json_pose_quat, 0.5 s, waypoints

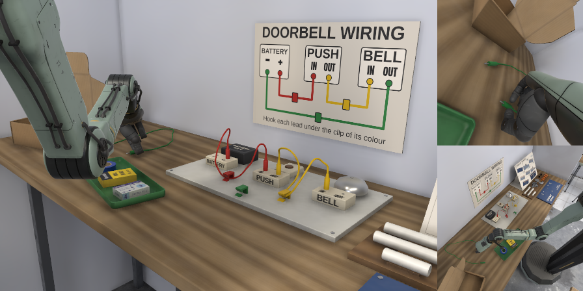R 591 434 2, 29 -14 -95, 42 91 0, 8, tips 22 37 129, 24 75 131, 8 53 85, -14 49 76. Camera -110 -547 377, 71 65 -29, 67 -74 0
{"arm": {"position": [0.591, 0.434, 0.002], "rotation": [0.161, 0.211, 0.963, -0.038], "gripper": 0.008, "thumb": [0.022, 0.037, 0.129], "index": [0.024, 0.075, 0.131], "middle": [0.008, 0.053, 0.085], "ring": [-0.014, 0.049, 0.076]}}

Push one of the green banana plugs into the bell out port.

{"arm": {"position": [0.586, 0.434, 0.000], "rotation": [-0.099, 0.213, 0.972, 0.019], "index": [0.023, 0.075, 0.131], "middle": [0.008, 0.052, 0.089], "ring": [-0.014, 0.049, 0.080]}}
